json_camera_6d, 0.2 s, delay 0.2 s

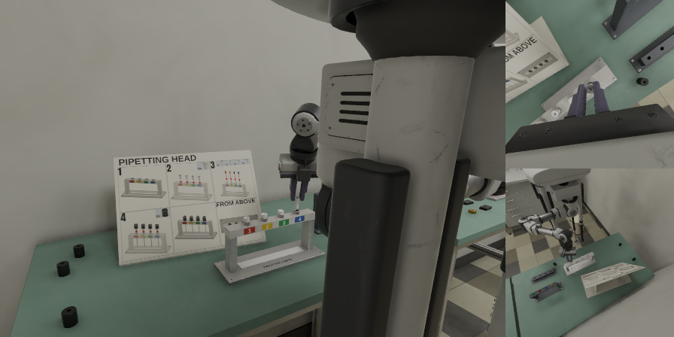R 122 74 837, -3 84 55, 100 0 6, 15. Base. Camera 449, 1 -97 -24
{"arm": {"position": [0.122, 0.074, 0.837], "rotation": [-0.049, -0.546, 0.836, 0.998, -0.004, 0.055], "gripper": 0.015}, "base": [0.000, 0.000, 0.000]}

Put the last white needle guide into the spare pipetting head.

{"arm": {"position": [0.121, 0.074, 0.837], "rotation": [-0.054, -0.546, 0.836, 0.998, -0.007, 0.060], "gripper": 0.008}, "base": [0.000, 0.000, 0.000]}
